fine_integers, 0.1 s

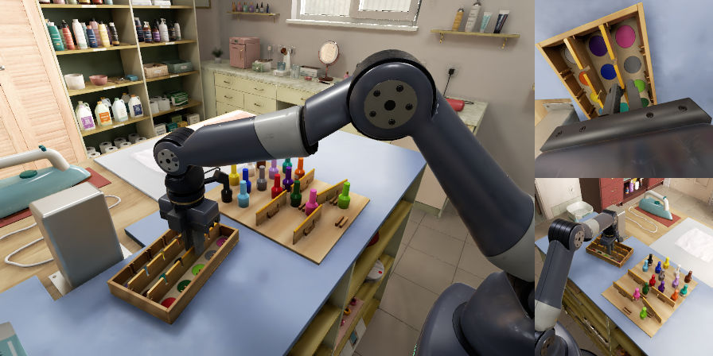R 609 230 46, 0 -1 -100, -97 -24 0, 15. Base. Camera 205 499 492, 53 -68 -51, -78 -63 2
60917,23044,4570,24725,-19296,37,1529,0,0,0

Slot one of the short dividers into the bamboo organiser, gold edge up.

60890,22832,5801,24728,-19299,44,1529,-4,16,4
